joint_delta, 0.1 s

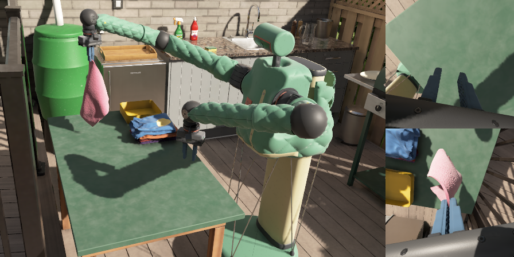R joints 109 56 -88 78 -83 109 -90, 844 -522 1241, 0 0 -100, 92 38 0, 3. L joints 123 51 -122 130 -78 74 -64, 588 200 1010, 0 0 -100, 71 -71 0, 30. Torso joints 624. Base. Camera 1232 1521 1856, -40 -81 -44, -91 41 7

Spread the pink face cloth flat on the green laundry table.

R520485480530527492582499 B500500500
